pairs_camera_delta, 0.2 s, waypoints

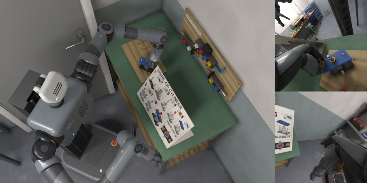R 58 320 1442, 4 40 91, 91 36 -20, 96, tips 17 -13 122, 29 106 124, 6 107 125, -18 107 121. L 102 -189 1870, 5 40 91, 33 -87 36, 17, tips 17 -30 123, 25 -64 125, 6 -63 123, -13 -40 61. Camera 1745, -4 -40 -91

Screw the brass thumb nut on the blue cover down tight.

R: position x=+0 y=+0 z=+0 | L: position x=+0 y=+0 z=+0 rotation rx=+1.4 ry=+11.3 rz=+26.7 grip=-15 thumb thumb_x=+1 thumb_y=-15 thumb_z=-4 index index_x=-1 index_y=+8 index_z=-3 middle middle_x=+0 middle_y=+5 middle_z=-1 ring ring_x=+0 ring_y=+0 ring_z=-3
